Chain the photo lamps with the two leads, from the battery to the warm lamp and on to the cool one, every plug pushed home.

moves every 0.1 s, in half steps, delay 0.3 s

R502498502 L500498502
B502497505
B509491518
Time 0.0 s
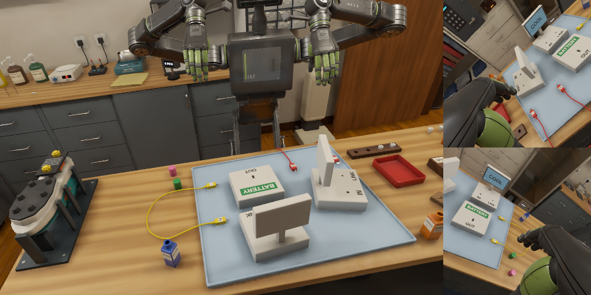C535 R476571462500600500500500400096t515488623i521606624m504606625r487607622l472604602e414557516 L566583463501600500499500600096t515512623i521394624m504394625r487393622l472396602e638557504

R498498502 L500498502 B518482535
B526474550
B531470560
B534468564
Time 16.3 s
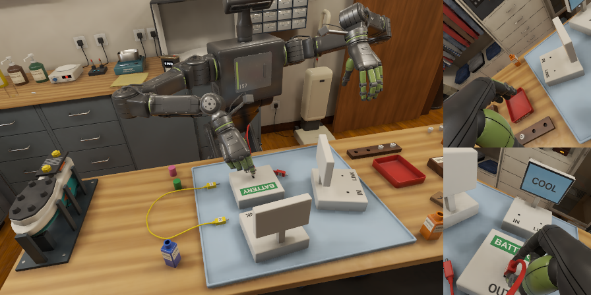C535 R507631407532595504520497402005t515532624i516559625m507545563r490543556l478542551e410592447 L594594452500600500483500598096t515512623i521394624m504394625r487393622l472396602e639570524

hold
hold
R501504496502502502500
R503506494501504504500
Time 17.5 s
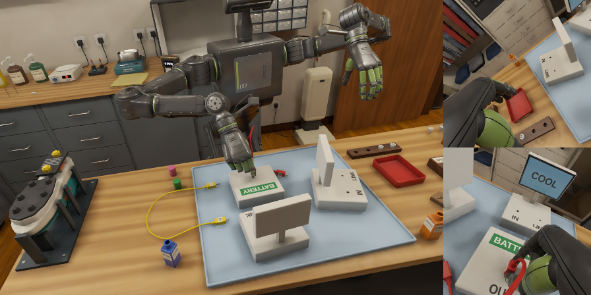C535 R507633406527596504516500401005t515533624i516559625m507545563r489543556l478542551e413592444 L594594452500600500483500598096t515512623i521394624m504394625r487393622l472396602e639570524

Rt501516495i502484494
Rt502519494i503481493
Rt503521492i504479491
Rt503524491i504477490
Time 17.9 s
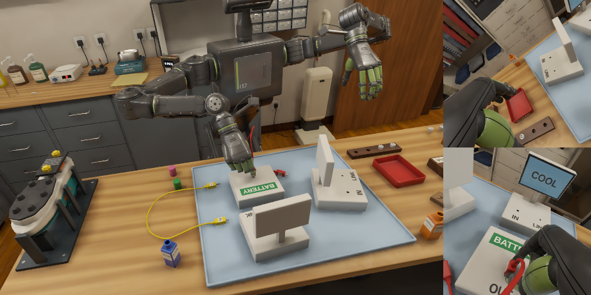C535 R507633406527596504516500401004t514533624i516559626m507545563r489543556l478542551e413592444 L594594452500600500483500598096t515512623i521394624m504394625r487393622l472396602e639570524

Rt503522492i501478491
Rt504516495i497483493
R501506496t505518494i495482492
Rt510515496i493485493
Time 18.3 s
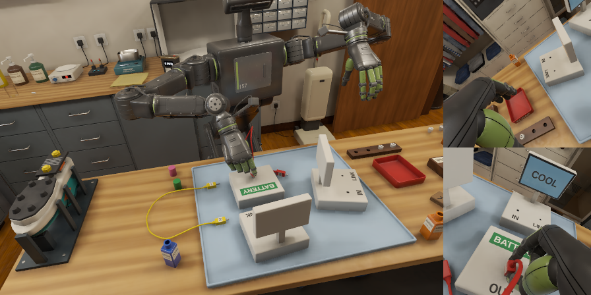C535 R507633406527596504516500401002t513534624i524558626m507545563r489543556l478542551e413592444 L594594452500600500483500598096t515512623i521394624m504394625r487393622l472396602e639570524

Rt510519494i501482493
Rt506521493i503482493
Rt504523492i503481492
Rt503524491i504479491
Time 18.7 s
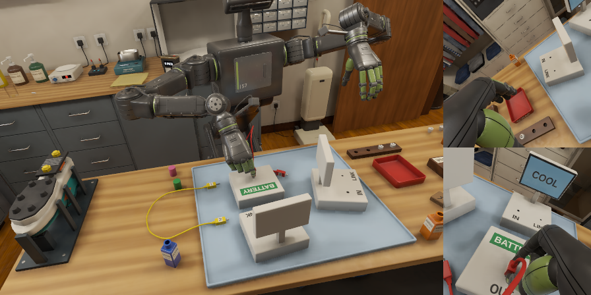C535 R507633406527596504516500401005t517532625i516558625m507545563r489543556l478542551e413592444 L594594452500600500483500598096t515512623i521394624m504394625r487393622l472396602e639570524

Rt502527489i504476489
Rt502526490
Rt503524491i501477490
Rt504517494i501484494m500500499
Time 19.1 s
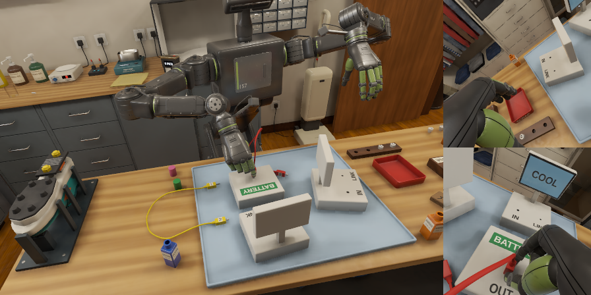C535 R507633406527596504516500401004t516533624i518559626m507545563r489543556l478542551e413592444 L594594452500600500483500598096t515512623i521394624m504394625r487393622l472396602e639570524

Rt504514496i499486495l500500499
Rt504513496i497488495
hold
R496506498t502514496l501500500
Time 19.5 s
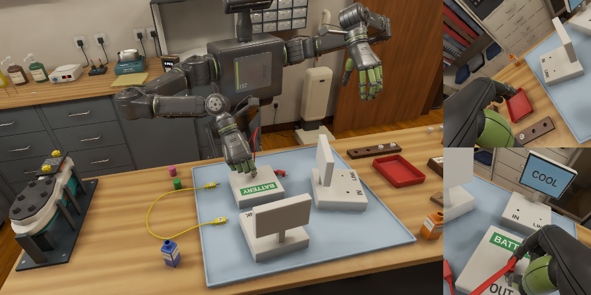C535 R507633406527596504516500401004t516533624i518559626m507545562r489543556l478542551e413592444 L594594452500600500483500598096t515512623i521394624m504394625r487393622l472396602e639570524

R494510497m500500501
R494514497t502516495i503485495
R496518498t502519494i503483494
R496524498t502522492i503480492
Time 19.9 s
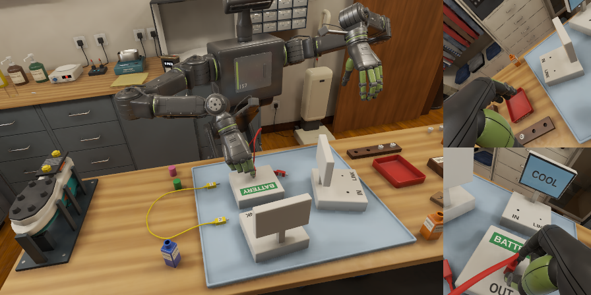C535 R507633406527596504516500401005t517532625i516559625m507545562r489543556l478542550e413592445 L594594452500600500483500598096t515512623i521394624m504394625r487393622l472396602e639570524

R498526498t502524491i503478491
R498524498t502526489i505475489
Rt503529488i505473487
Rt502528488
